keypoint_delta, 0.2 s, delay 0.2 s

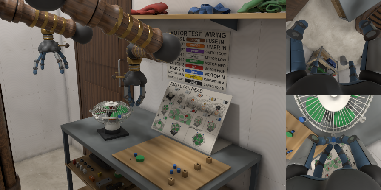R -46 449 1368, 0 100 1, 73 0 68, 17, tips 0 -21 178, 21 2 177, 0 16 175, -16 0 175. L -573 310 1640, 0 100 0, 77 0 -64, 195, tips 0 110 179, 110 0 179, 0 -110 179, -110 0 179. Base. Camera 634, 0 28 96, 100 1 0

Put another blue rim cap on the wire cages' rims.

R500504500511501510489501490t500504498i496496498m500500500r500500499 L500500500500500500500500500 B500500500
